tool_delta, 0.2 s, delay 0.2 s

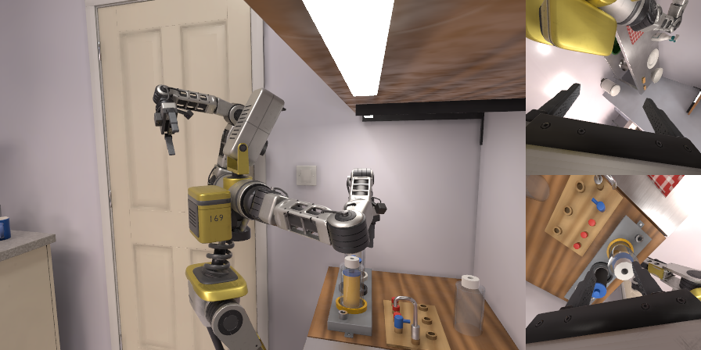R 298 355 1041, 1 100 -2, -82 0 -57, 64. L -296 27 1164, 29 76 -58, 31 -64 -70, 110. Base. Camera 586, 0 12 99, 100 2 0

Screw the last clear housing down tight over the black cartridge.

R578435490503506438500 L500500500 B500500500
